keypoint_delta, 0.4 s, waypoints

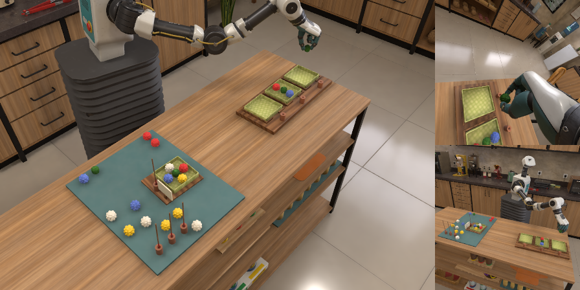R 361 897 1457, 0 100 0, 99 0 11, 8, tips 15 32 124, 15 65 125, 7 45 65, -10 42 58, -22 41 52. Base. Camera 1095, 0 71 71, 100 0 0

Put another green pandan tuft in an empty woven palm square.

R505586531508501501492501500t500505498i501495499m500500500r500500500l501499501 B500500500
